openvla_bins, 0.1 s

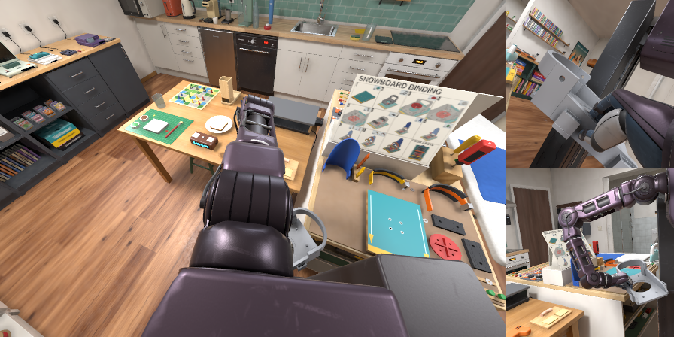R 66 211 590, 49 78 39, 34 24 -91, 3, tips 13 30 104, 18 46 105, 4 44 105, -12 43 102, -23 46 91. Base. Head -85 53. Camera 711, 0 -60 -80

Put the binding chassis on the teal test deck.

143 126 131 128 123 123 0 128 128 128 128 128 128 128 128 128 128 128 128 128 128 128 128 128 128 128 128
